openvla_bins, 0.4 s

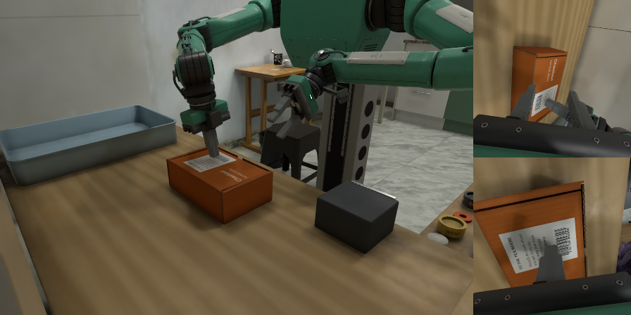R -58 -14 816, 17 89 43, 75 -40 53, 0. L 99 -76 781, -62 75 -23, -45 -58 -68, 50. Base. Camera 423, -2 -91 -41

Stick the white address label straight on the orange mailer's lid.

140 135 144 128 128 128 0 128 128 128 128 128 128 116 128 128 128
